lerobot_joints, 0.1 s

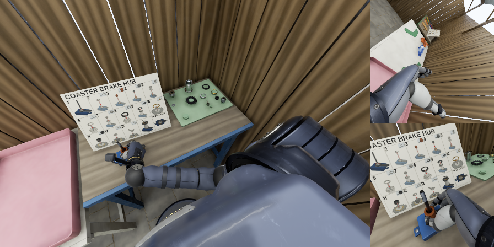R joints 8 4 -53 101 -43 -74 126, 495 22 917, 60 44 -67, 60 -80 1, 15, tips 16 26 124, 15 66 125, 6 45 63, -10 43 56, -22 42 51. L joints 28 16 24 143 -5 -95 114, 476 444 1338, 100 1 7, -2 -92 40, 96, tips 15 12 123, 21 -106 124, 4 -106 125, -13 -107 122, -28 -104 102. Torso joints 817. Base. Head -36 55. Camera 109 -43 1518, 47 -34 -82, -59 -80 0
{"right_j1.pos": 7.5, "right_j2.pos": 4.2, "right_j3.pos": -52.7, "right_j4.pos": 100.8, "right_j5.pos": -42.8, "right_j6.pos": -74.5, "right_j7.pos": 125.8, "right_grip.pos": 15, "right_thumb_x.pos": 15.7, "right_thumb_y.pos": 25.8, "right_thumb_z.pos": 124.2, "right_index_x.pos": 15.4, "right_index_y.pos": 66.3, "right_index_z.pos": 125.4, "right_middle_x.pos": 6.3, "right_middle_y.pos": 44.7, "right_middle_z.pos": 62.8, "right_ring_x.pos": -9.8, "right_ring_y.pos": 42.8, "right_ring_z.pos": 55.5, "right_little_x.pos": -21.9, "right_little_y.pos": 42.2, "right_little_z.pos": 50.7, "left_j1.pos": 27.7, "left_j2.pos": 16.0, "left_j3.pos": 24.4, "left_j4.pos": 142.7, "left_j5.pos": -5.3, "left_j6.pos": -95.2, "left_j7.pos": 113.8, "left_grip.pos": 100, "left_thumb_x.pos": 15.0, "left_thumb_y.pos": 12.0, "left_thumb_z.pos": 123.1, "left_index_x.pos": 21.1, "left_index_y.pos": -105.7, "left_index_z.pos": 124.2, "left_middle_x.pos": 4.0, "left_middle_y.pos": -106.2, "left_middle_z.pos": 125.3, "left_ring_x.pos": -12.6, "left_ring_y.pos": -106.9, "left_ring_z.pos": 121.5, "left_little_x.pos": -28.2, "left_little_y.pos": -104.4, "left_little_z.pos": 102.2, "t1.pos": 816.9, "forward.pos": 0.0, "left.pos": 0.0, "turn_left.pos": 0.0, "pan.pos": -36.4, "tilt.pos": 54.6}

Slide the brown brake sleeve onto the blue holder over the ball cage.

{"right_j1.pos": 6.8, "right_j2.pos": -0.6, "right_j3.pos": -52.1, "right_j4.pos": 97.4, "right_j5.pos": -48.7, "right_j6.pos": -79.4, "right_j7.pos": 129.7, "right_grip.pos": 0, "right_thumb_x.pos": 17.6, "right_thumb_y.pos": 47.1, "right_thumb_z.pos": 118.1, "right_index_x.pos": 18.5, "right_index_y.pos": 45.9, "right_index_z.pos": 117.9, "right_middle_x.pos": 6.3, "right_middle_y.pos": 44.7, "right_middle_z.pos": 62.7, "right_ring_x.pos": -10.0, "right_ring_y.pos": 42.6, "right_ring_z.pos": 55.7, "right_little_x.pos": -21.6, "right_little_y.pos": 42.2, "right_little_z.pos": 50.7, "left_j1.pos": 27.7, "left_j2.pos": 16.0, "left_j3.pos": 24.5, "left_j4.pos": 142.8, "left_j5.pos": -5.2, "left_j6.pos": -95.3, "left_j7.pos": 113.7, "left_grip.pos": 100, "left_thumb_x.pos": 15.0, "left_thumb_y.pos": 12.0, "left_thumb_z.pos": 123.1, "left_index_x.pos": 21.1, "left_index_y.pos": -105.6, "left_index_z.pos": 124.2, "left_middle_x.pos": 4.0, "left_middle_y.pos": -106.2, "left_middle_z.pos": 125.3, "left_ring_x.pos": -12.6, "left_ring_y.pos": -106.9, "left_ring_z.pos": 121.5, "left_little_x.pos": -28.2, "left_little_y.pos": -104.4, "left_little_z.pos": 102.2, "t1.pos": 816.9, "forward.pos": -0.1, "left.pos": 0.0, "turn_left.pos": 0.0, "pan.pos": -36.3, "tilt.pos": 54.6}
